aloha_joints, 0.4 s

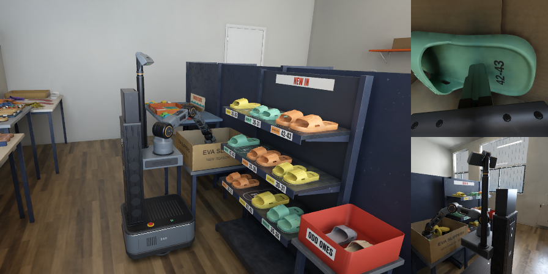R joints -34 66 69 -28 23 -39, 608 332 606, 44 8 -89, -89 -10 -45, 0. Torso joints 327. Base. Camera -360 -1817 1375, 37 89 -27, 93 -37 3
[-0.597, 1.146, 1.212, -0.488, 0.396, -0.675, 0.00, 0.327, 0.000, 0.000, 0.000]

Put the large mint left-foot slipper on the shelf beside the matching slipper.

[-0.599, 1.171, 1.188, -0.492, 0.404, -0.673, 0.00, 0.327, 0.000, 0.000, 0.000]
